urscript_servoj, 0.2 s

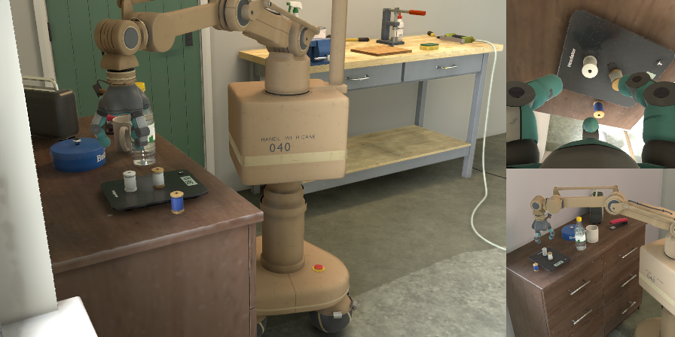R joints 40 73 93 0 90 -137, 627 -508 144, 0 -1 -100, -11 99 -1, 69, tips 0 -45 119, 39 22 119, -39 22 120. Torso joints 128. Camera 1807 -433 501, -92 16 -35, 18 98 -1
servoj([0.7040, 1.2704, 1.6281, -0.0035, 1.5671, -2.3857])
rq_move(122)
set_thumb([0.000, -0.045, 0.119])
set_index([0.039, 0.022, 0.119])
set_middle([-0.039, 0.022, 0.120])
set_torso([0.128])

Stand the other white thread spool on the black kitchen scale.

servoj([0.7039, 1.2661, 1.5875, -0.0030, 1.5666, -2.3855])
set_index([0.039, 0.023, 0.119])
set_middle([-0.039, 0.023, 0.119])
